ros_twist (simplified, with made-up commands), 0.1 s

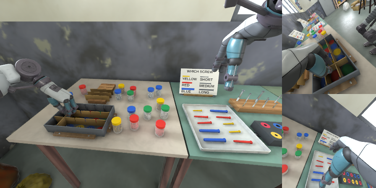R 669 -117 306, 0 0 -100, 100 0 0, 119, tips 21 -14 152, 30 130 154, 6 130 155. L 551 535 48, 0 0 -100, -23 97 0, 0, tips 21 -50 153, 33 -68 154, 9 -68 154. Camera 260 28 455, 79 27 -55, 32 -95 0

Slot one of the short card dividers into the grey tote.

right_twist: {linear: {x: 0.000, y: 0.001, z: 0.000}, angular: {x: 0.00, y: 0.00, z: 0.00}}
right_gripper: {position: 0.119}
right_thumb: {thumb_x: 0.000, thumb_y: 0.000, thumb_z: 0.000}
right_index: {index_x: 0.000, index_y: 0.000, index_z: 0.000}
right_middle: {middle_x: 0.000, middle_y: 0.000, middle_z: 0.000}
left_twist: {linear: {x: -0.001, y: 0.001, z: 0.005}, angular: {x: -0.02, y: 0.03, z: 0.04}}
left_gripper: {position: 0.000}
left_thumb: {thumb_x: -0.010, thumb_y: 0.065, thumb_z: 0.020}
left_index: {index_x: 0.005, index_y: -0.030, index_z: 0.010}
left_middle: {middle_x: 0.004, middle_y: -0.036, middle_z: 0.015}
